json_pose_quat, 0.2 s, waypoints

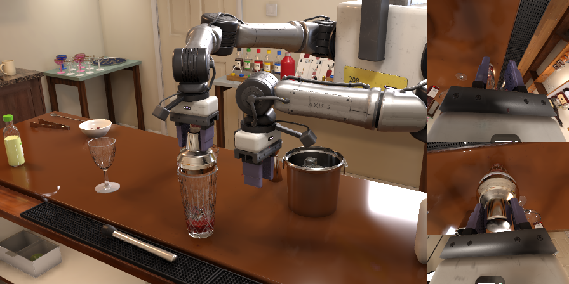R 638 -37 234, 0 0 -100, 45 -89 0, 47. L 600 138 202, 0 0 -100, 94 34 0, 32. Base. Camera 1174 849 629, -51 -78 -36, -83 56 -4
{"right": {"position": [0.638, -0.037, 0.234], "rotation": [0.001, 0.973, 0.231, 0.000], "gripper": 0.047}, "left": {"position": [0.600, 0.138, 0.202], "rotation": [0.000, 0.576, 0.817, 0.002], "gripper": 0.032}, "base": [0.000, 0.000, 0.000]}

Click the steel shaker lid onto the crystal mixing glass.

{"right": {"position": [0.638, -0.037, 0.233], "gripper": 0.037}}
